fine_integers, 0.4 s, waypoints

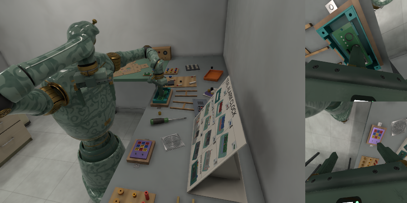R 345 -183 1082, -1 0 -100, 82 57 -1, 110. L 391 309 843, 1 1 -100, -85 52 0, 0. Base. Camera 820 -619 1404, -41 76 -51, 91 40 -12
34464,-18274,108166,-14480,-27744,53,11000,39134,30872,84257,-15274,27321,20,0,0,0,0

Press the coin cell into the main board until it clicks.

34647,-18179,108143,-14476,-27732,79,11000,39161,31027,84703,-15330,27382,21,46,0,0,0
